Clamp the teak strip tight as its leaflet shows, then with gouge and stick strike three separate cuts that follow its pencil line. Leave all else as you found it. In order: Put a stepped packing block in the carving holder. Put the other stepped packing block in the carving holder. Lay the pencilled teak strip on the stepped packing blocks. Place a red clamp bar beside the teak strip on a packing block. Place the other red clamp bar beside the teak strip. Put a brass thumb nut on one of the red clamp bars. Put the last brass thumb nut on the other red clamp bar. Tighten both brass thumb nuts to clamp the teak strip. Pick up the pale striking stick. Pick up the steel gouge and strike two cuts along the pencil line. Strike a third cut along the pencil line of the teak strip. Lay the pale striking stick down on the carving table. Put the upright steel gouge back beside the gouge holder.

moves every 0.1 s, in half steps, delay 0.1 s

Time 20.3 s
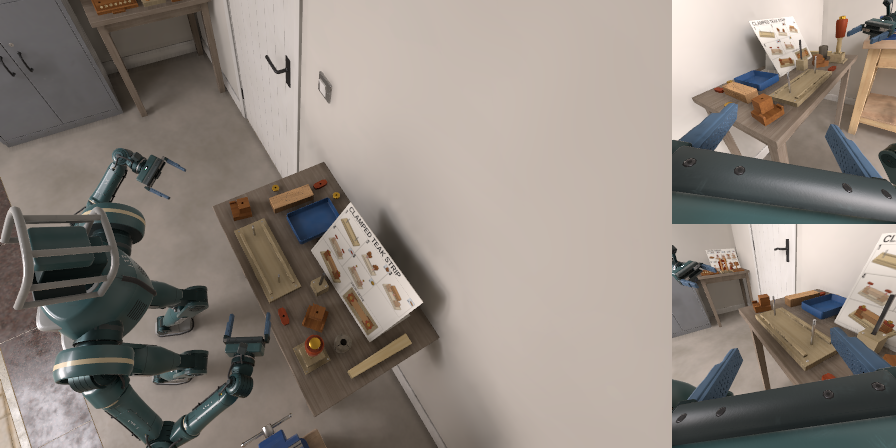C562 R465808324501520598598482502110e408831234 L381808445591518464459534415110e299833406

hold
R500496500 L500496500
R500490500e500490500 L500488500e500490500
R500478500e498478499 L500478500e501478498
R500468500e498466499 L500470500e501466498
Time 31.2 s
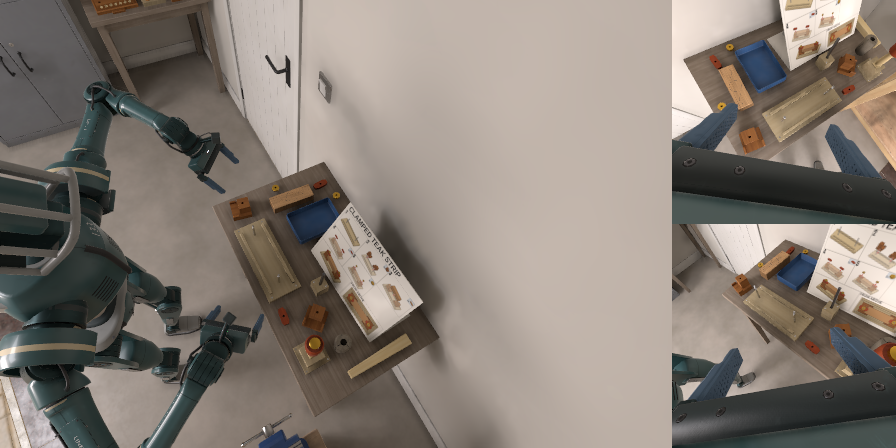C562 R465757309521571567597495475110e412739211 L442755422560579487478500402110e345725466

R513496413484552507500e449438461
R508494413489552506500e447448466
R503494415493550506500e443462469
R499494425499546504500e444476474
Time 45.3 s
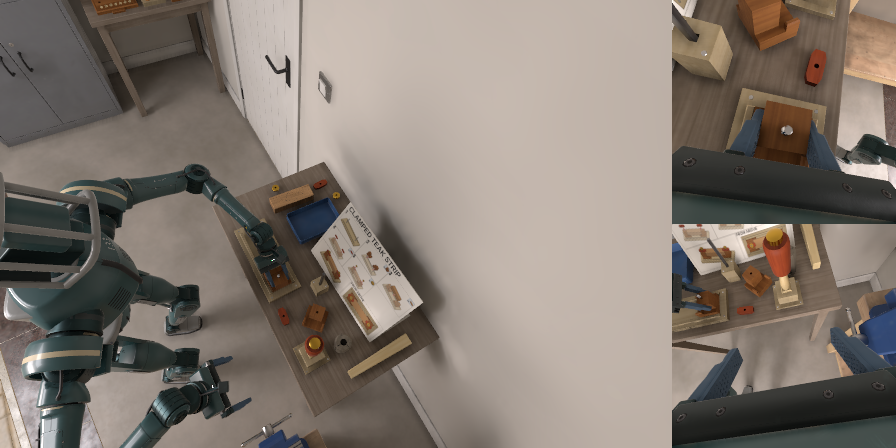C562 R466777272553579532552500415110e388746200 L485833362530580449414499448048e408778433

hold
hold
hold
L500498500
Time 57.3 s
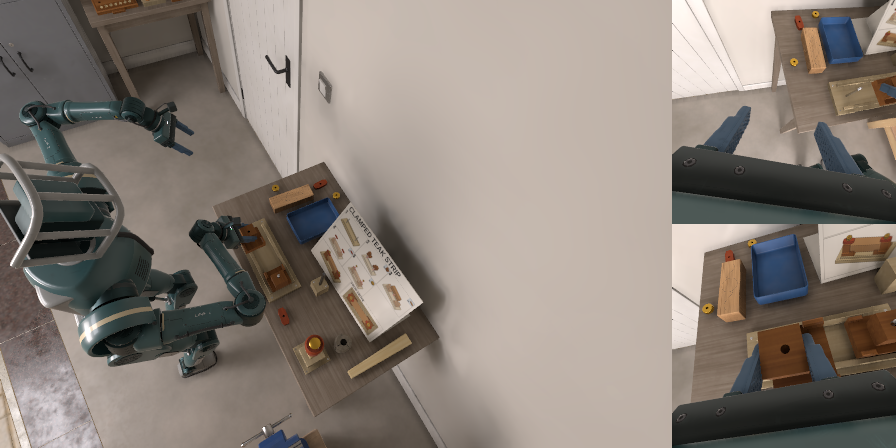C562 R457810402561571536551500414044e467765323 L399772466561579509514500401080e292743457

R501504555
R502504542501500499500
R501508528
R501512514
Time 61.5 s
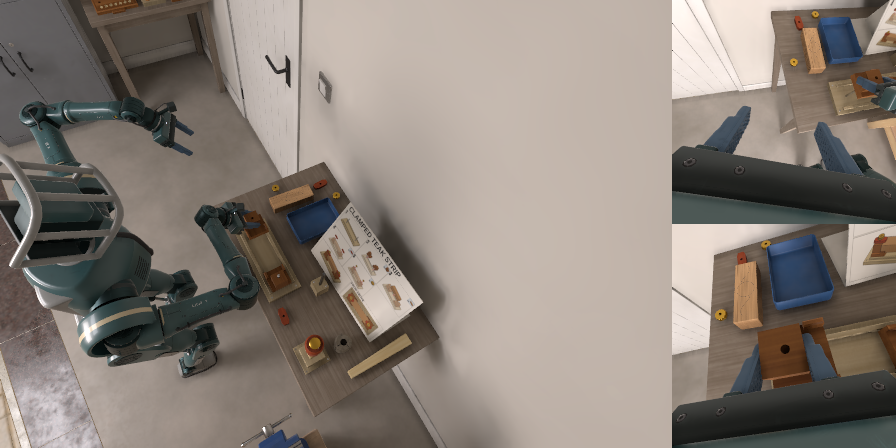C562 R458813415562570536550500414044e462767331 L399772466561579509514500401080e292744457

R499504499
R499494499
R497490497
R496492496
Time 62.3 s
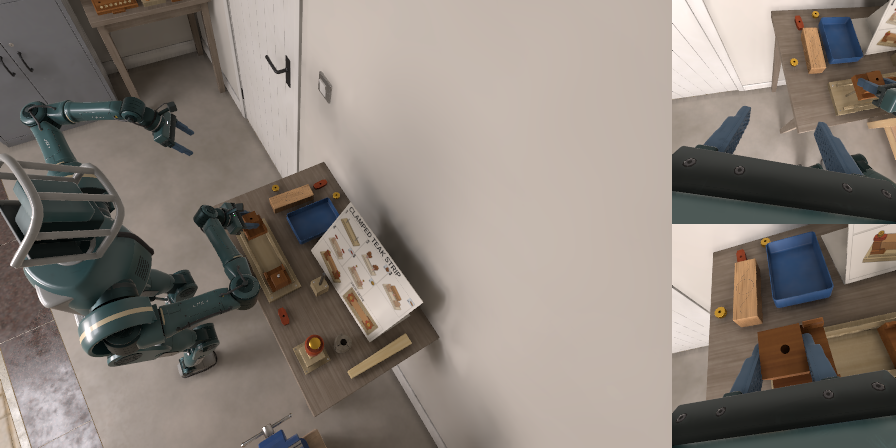C562 R457814414561571535550500414044e462767331 L399772466561579509514500401080e292744457

R499508499
hold
R500500500
hold
hold
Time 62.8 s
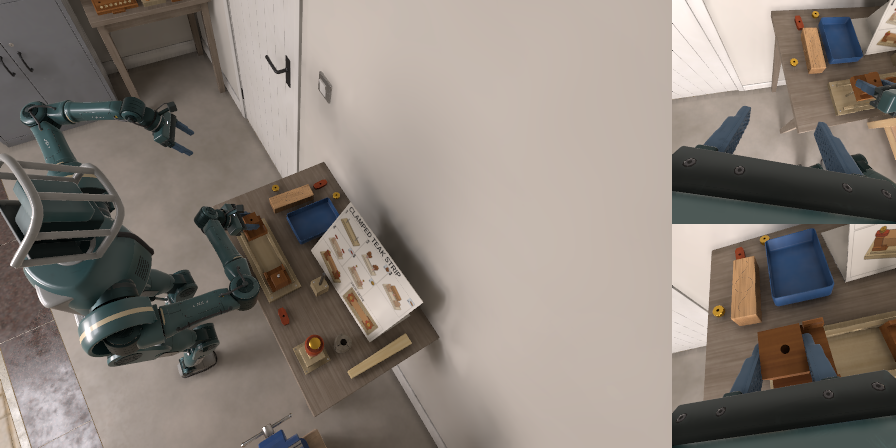C562 R457815414561571535550500414044e462768331 L399772466561579509514500401080e292744457

R500504500
R500510500
R500514500
R500514500
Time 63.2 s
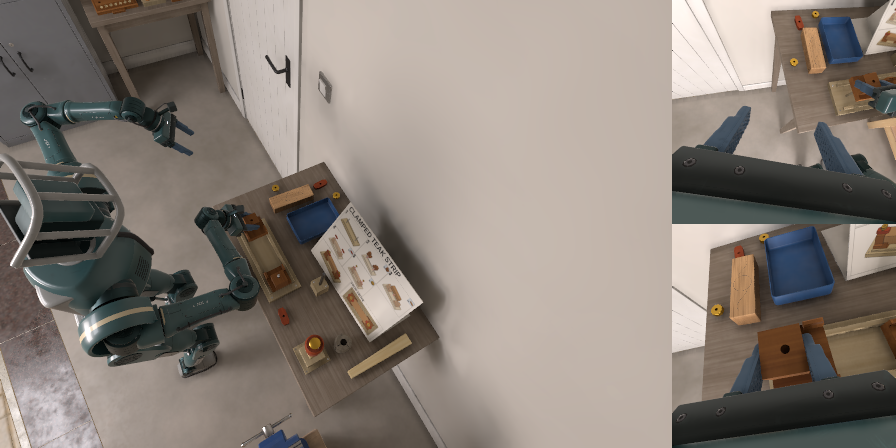C562 R457817414561570535550500414044e462769331 L399772466561579509514500401080e292744457

hold
hold
hold
R499508499
R500518500
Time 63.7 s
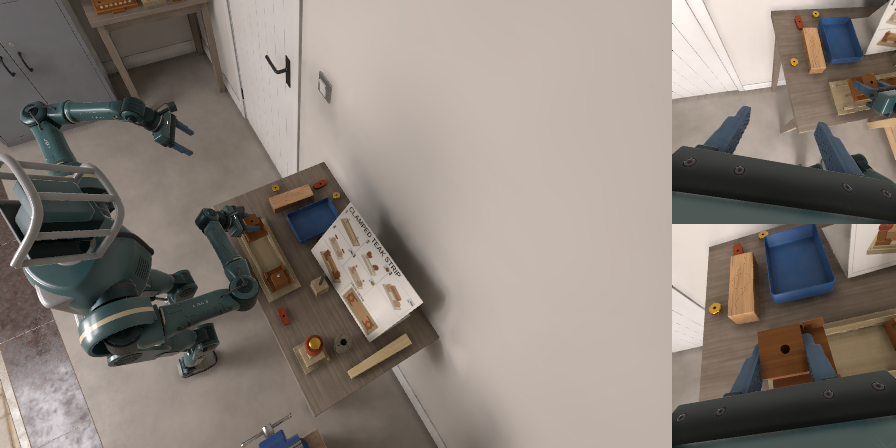C562 R457818414561570535550500414044e462770331 L399772466561579509514500401080e292744457

R500532500e496506504
R500540500e496500507
R499546499e495500509
R499544499e493506507
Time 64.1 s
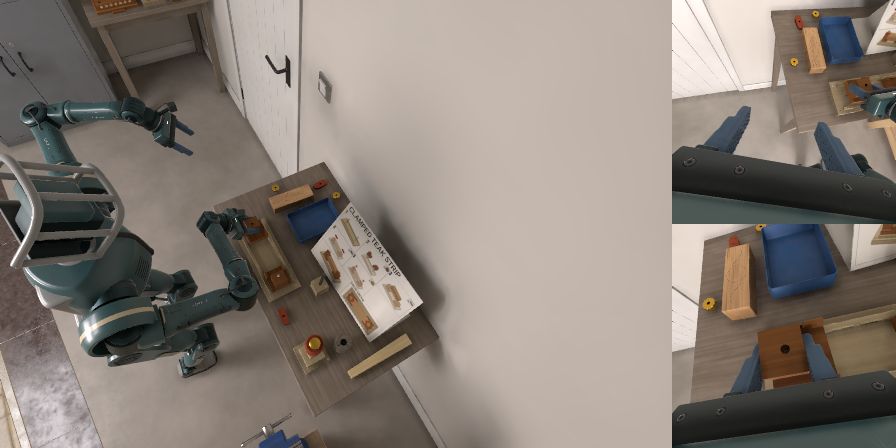C562 R457826414562570535550500414044e461770332 L399772466561579509514500401080e292744457

R500536500e495506506
R500526500e496500507
R500516500e499492507
R500508500e499486510
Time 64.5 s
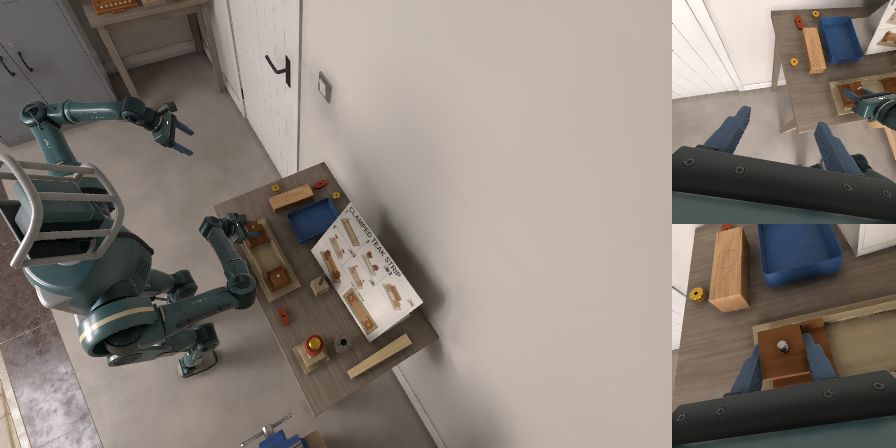C562 R457833414562570536550500414044e460770333 L399772466561579509514500401080e292744457

hold
hold
hold
hold
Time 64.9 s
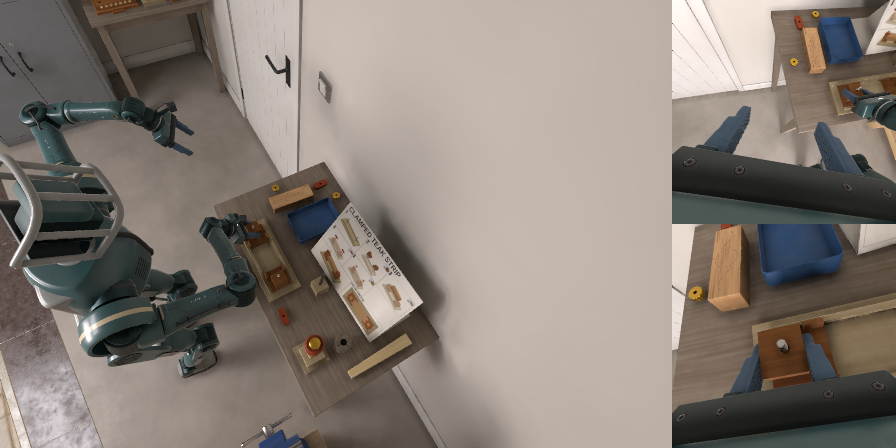C562 R457833414561570536550500414044e460769334 L399772466561579509514500401080e292743457

R500506500499500499518
hold
hold
R500500500500500500500
hold
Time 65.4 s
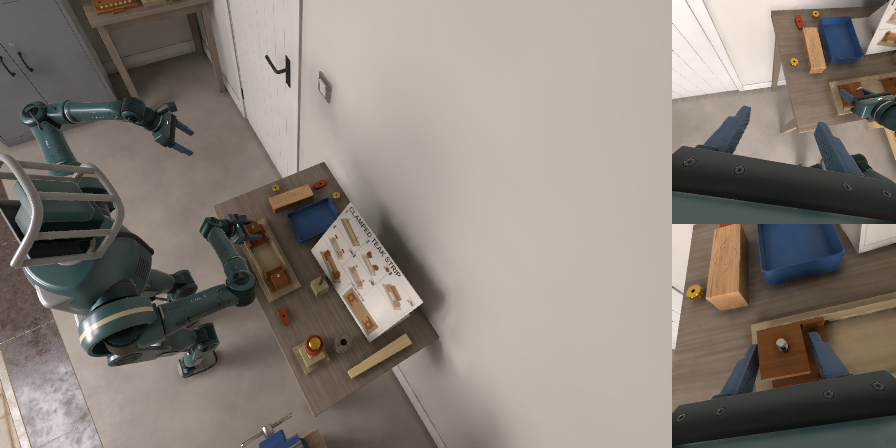C562 R457834414562570535551499414062e460769334 L399772466561579509514500401080e292744457

hold
R500494500 L506504500500498500500
R500486500 L515510498
R501474499 L529520494499496499500
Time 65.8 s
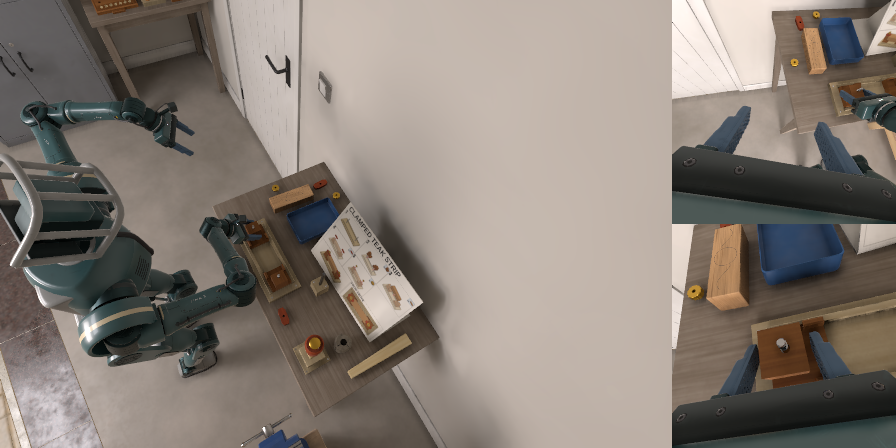C562 R457833414561570535551499414062e460769334 L400773466561579510515500401080e294744458

R504462496 L546532494500494497500
R511452488 L563542490501494496497
R526444478499498501500 L576552488501492496497
R539446463500494503504 L583556486501490496500
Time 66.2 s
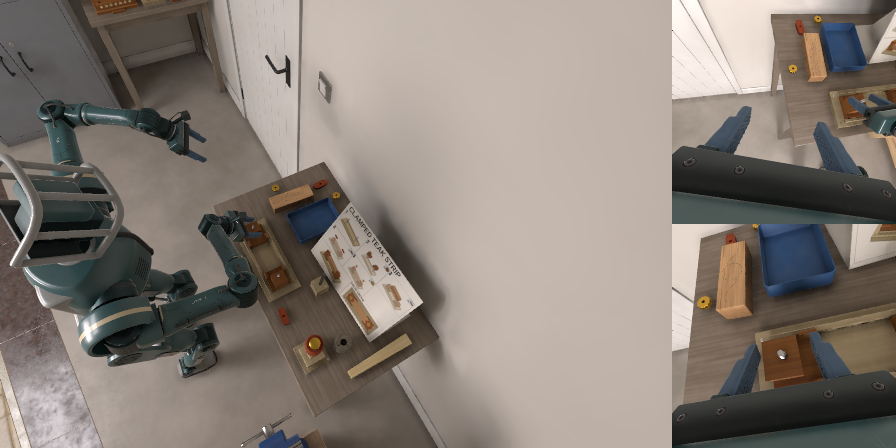C562 R460823412561571536551499414062e464763330 L413782464562577513520500402077e305748465

R554450449500492503500 L587558485501490496500
R562456438499492501506e538458408 L587558485501490496500
R565458432497490503500e531456401 L586558486501490496500e597540515
R562458426499490504503e524458394 L586558486501490496500e595538508
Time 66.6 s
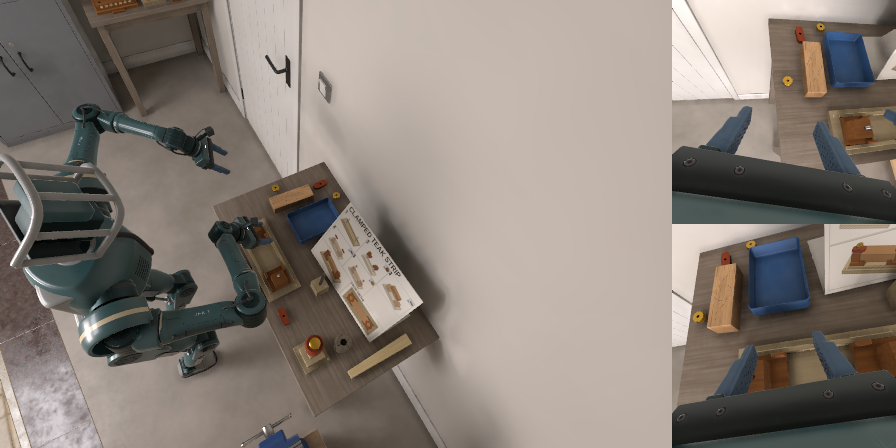C562 R472812399557572539557500418069e472754311 L432795461563576518527500404077e325757470

R559458424499490504500e513460390 L589556486503490497500e592540503
R553458421497490503503e503464389 L586558486503490497497e596542493
R546458417499490501500e494468388 L584558488501490496497
R541454413499492501500 L587558488501490496500
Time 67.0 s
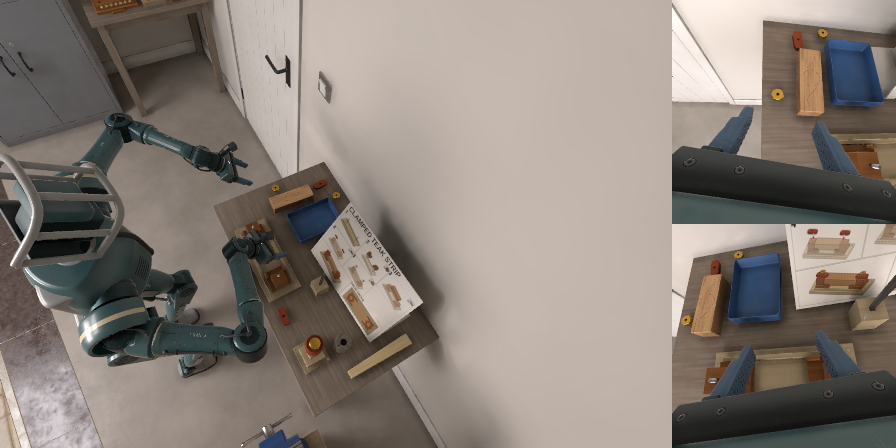C562 R484803381552574543563500422075e473746286 L451808459563574523535500406074e346766469

R536456411497492503500 L586558486501490496500
R530456408497490503505 L586558486503490494500
R526456407497490503500 L584558488504488496500
R517456407497490503500 L580552489503490497500
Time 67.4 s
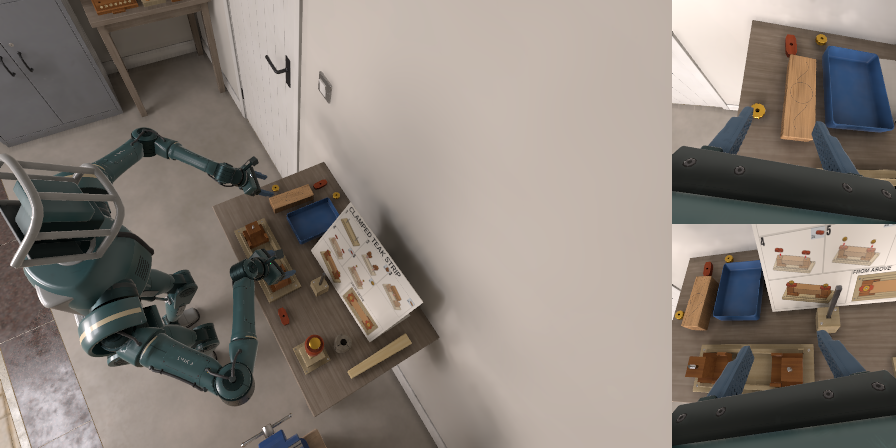C562 R491793361548575545568500427080e466742262 L470821456563572529542500409074e364775462

R511456405499490501500e437494399 L569546490501492496500
R505456402499490501500e431500410 L552536493503494497500
R498458404497490503500 L535524497501496499500
R493460404496490502500 L520512499
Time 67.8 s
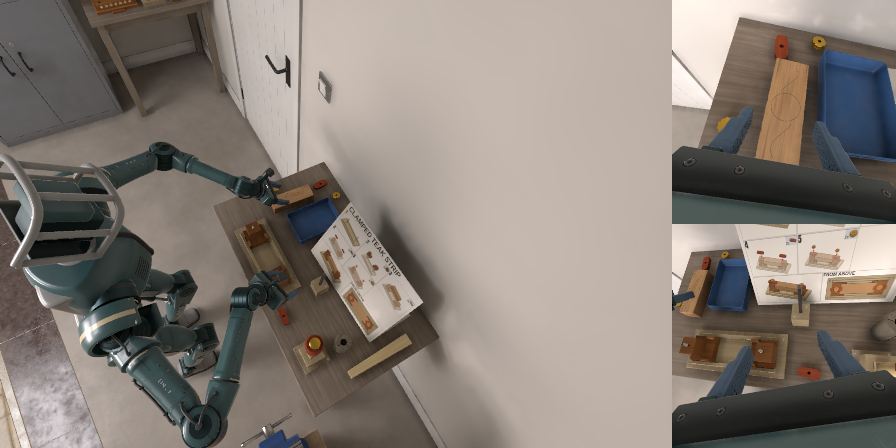C562 R493783340543577548574500432080e451743241 L482829454562571532546500411074e376780454

R487460404496490502500 L507504501
R484462407497490503500
R485468421497492503500 L500500500
R490478440496494502500
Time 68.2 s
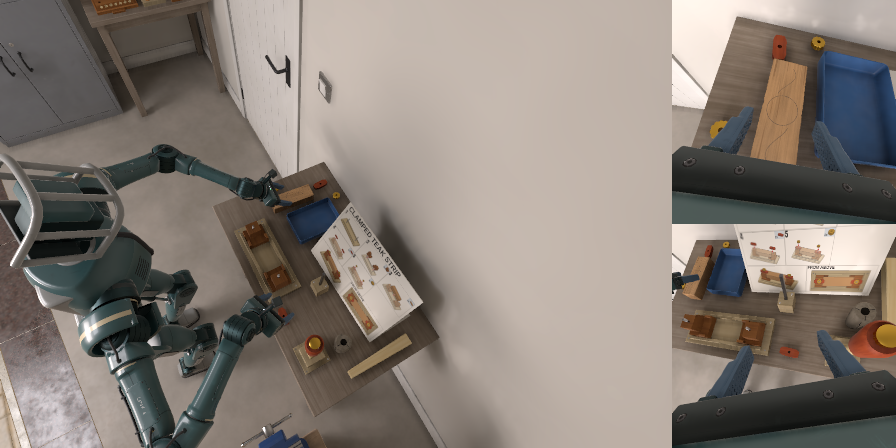C562 R489775320539578549578501438080e434749228 L483830454563571533546500411074e377780453

R494486459
R496492475499498501500
hold
hold
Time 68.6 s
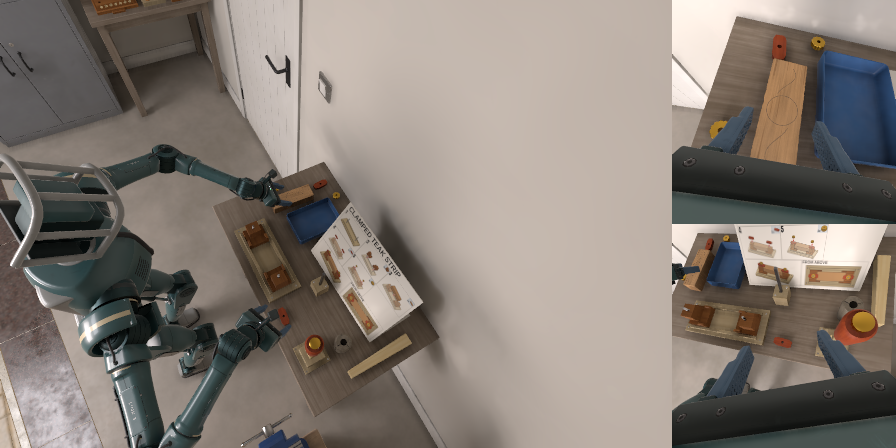C562 R488773314537578549579500439080e429751226 L483830454563571533546500411074e377780453

hold
L504508504
R500500500 L512518508
L519532512
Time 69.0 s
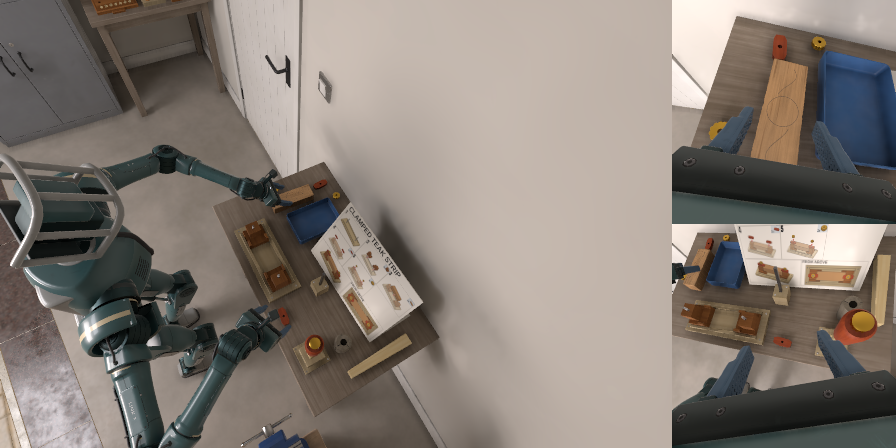C562 R488773314537579549579500439080e430751226 L484832455563571533546500411074e378781452

L525540517
L525540517
L522534515
L516522509
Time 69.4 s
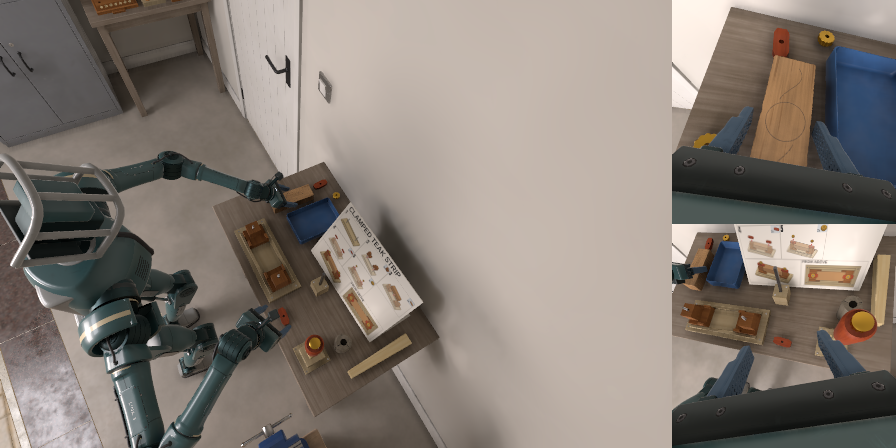C562 R489773314537579549579500439080e430751226 L489840458562571533546500411074e383783447

L510512504
L504504501
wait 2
L500500500500500500460
L500500500500500500460
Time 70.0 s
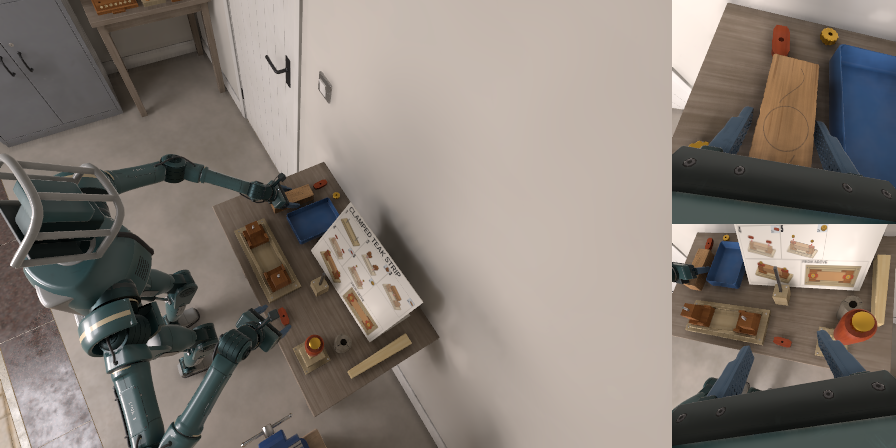C562 R488773314537579549579500439080e430751226 L490842459563571533546500411074e384783445

L500500500500500500460
L500500500500500500460
L499500501500500500490
L500500500500500500490
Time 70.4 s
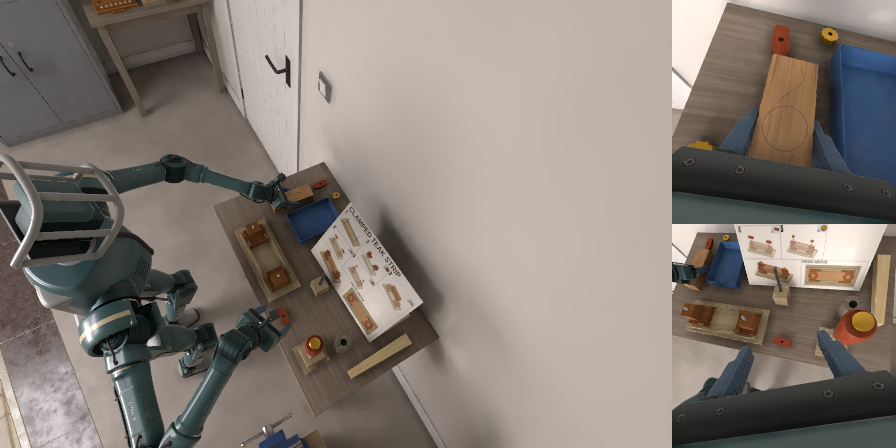C562 R489773314537579549579500439080e430751226 L490842459563571532546500411060e384783445

L500500500500500500490
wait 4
L500494500
L500486500
L501468501500504500500e498480514
L501454499500508500500e494472522
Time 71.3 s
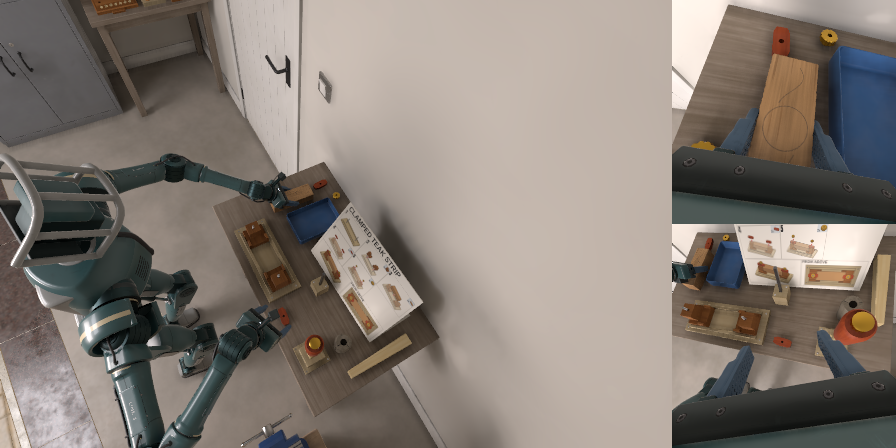C562 R489773314537579549579500439080e430751226 L491839459563571532545500411060e384782447

L500440497500514500500
L498432493500522500500
L497424486500530500500
L492426479500534500500
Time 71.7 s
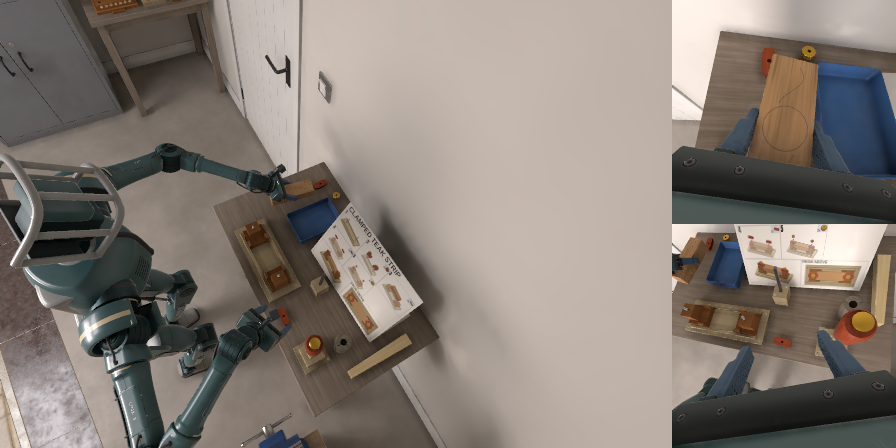C562 R489773314537579549579500439080e430751226 L490825457567571521530500405060e380774454

L484432467500536500500
L477442452500538500500
L469456439500538500500
L463468431500536500500
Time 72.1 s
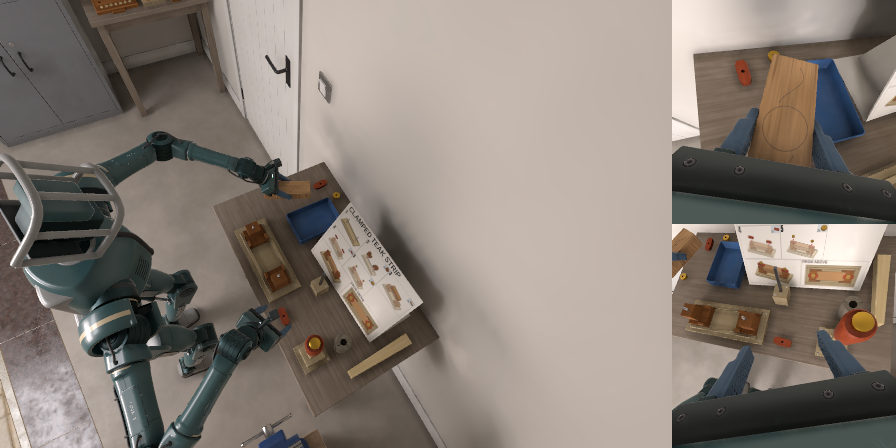C562 R489773314537579549579500439080e430751226 L486812447571571502503500400060e373769460

L460480425500536500500
L458486424500538500500
L455490421500538500500
L454494420499538501500e483494509
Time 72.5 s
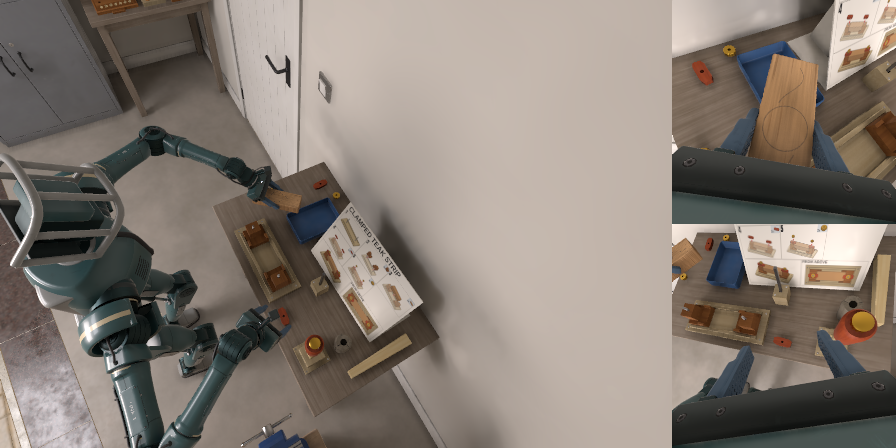C562 R489773314537579549579500439080e430751226 L477808431569571483476501403060e368768463

L454498420499536501500e488494508
L455500421500536500500
L454500420500538500500
L454500423499538501500
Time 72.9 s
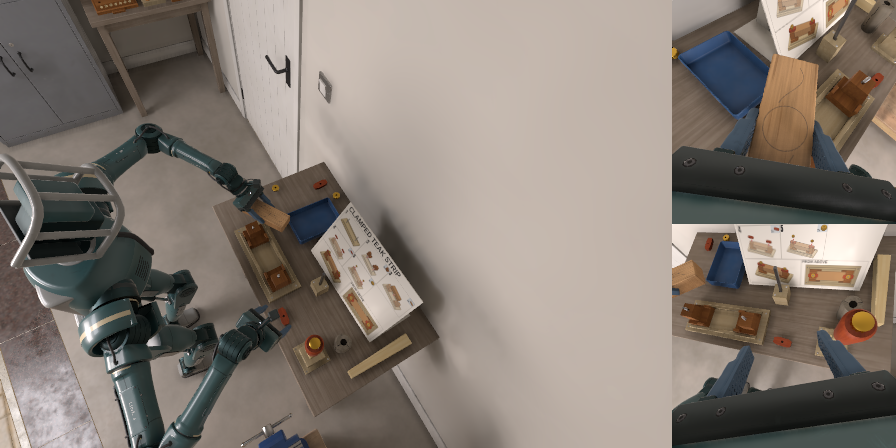C562 R489773314537579549579500439080e430751226 L467808414561571465450501414060e365767464

L451502423499536501500
L451502423500536500500
L453504424500536500500
L457508428500536500500
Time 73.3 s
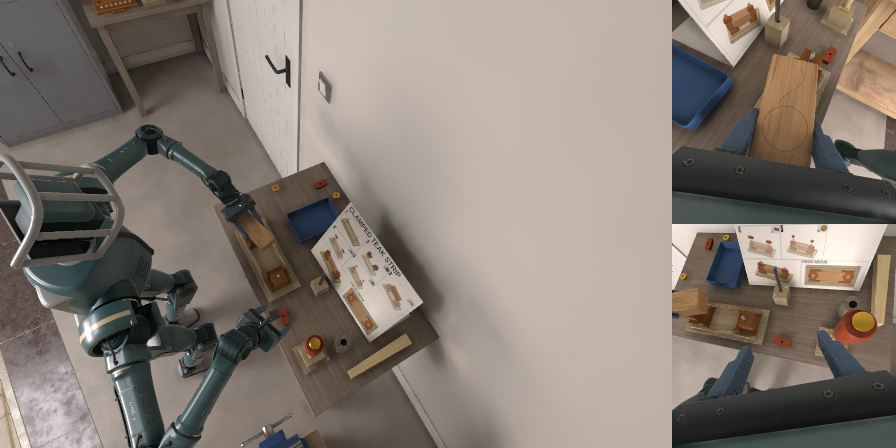C562 R489773314537579549579500439080e430751226 L456809397549571450428500430060e366769464

L463512439500532500500
L470512453499528501500
L479512470499520501500
L488512484500512500500
